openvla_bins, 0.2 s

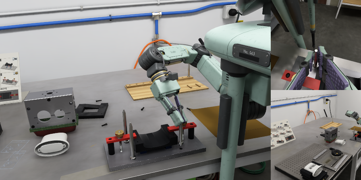R 150 96 811, 39 86 -34, -87 22 -44, 11. Base. Camera 516, -6 -94 -35

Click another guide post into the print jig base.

128 131 130 128 128 128 0 128 128 128
